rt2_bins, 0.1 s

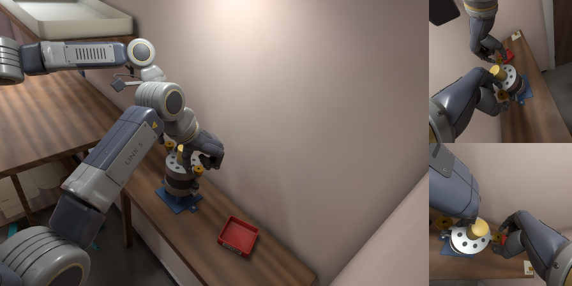R 629 -105 154, 0 0 -100, 96 -27 0, 22, tips 15 21 125, 15 72 125, 6 44 74, -10 40 66, -21 39 60. L 629 15 151, 0 -1 -100, -26 97 -1, 22, tips 15 -21 124, 15 -72 125, 6 -44 74, -10 -40 66, -22 -39 60. Base. Camera 268 -427 587, 63 51 -59, 70 -70 16

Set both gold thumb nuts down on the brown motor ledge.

0 128 128 128 128 128 128 197 128 128 128 128 128 128 128 128 128 128 128 128 128 128 128 128 128 128 128 128 128 197 128 128 128 128 128 128 128 128 128 128 128 128 128 128 128 128 128 128
